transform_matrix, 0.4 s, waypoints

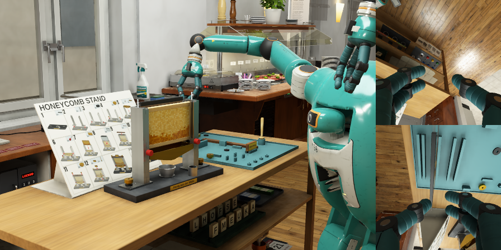R 321 -642 212, 31 19 -93, -61 79 -4, 19, tips 0 -19 146, 12 18 146, -12 18 146. L 376 324 364, 26 -10 -96, 44 90 3, 38, tips 0 28 146, 12 -27 146, -12 -27 147. Base. Camera 1136 1139 480, -41 -89 -19, -91 42 0
right matrix: -0.731 -0.611 0.306 0.321 -0.583 0.791 0.186 -0.642 -0.356 -0.042 -0.934 0.212; gripper: 0.019; thumb: 0.000 -0.019 0.146; index: 0.012 0.018 0.146; middle: -0.012 0.018 0.146
left matrix: -0.861 0.441 0.255 0.376 0.431 0.897 -0.096 0.324 -0.271 0.027 -0.962 0.364; gripper: 0.038; thumb: 0.000 0.028 0.146; index: 0.012 -0.027 0.146; middle: -0.012 -0.027 0.147
base: 0.000 0.000 0.000

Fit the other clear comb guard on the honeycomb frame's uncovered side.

right matrix: -0.808 -0.503 0.305 0.317 -0.469 0.864 0.184 -0.656 -0.357 0.006 -0.934 0.187
left matrix: -0.860 0.441 0.257 0.376 0.431 0.897 -0.096 0.324 -0.273 0.028 -0.962 0.365
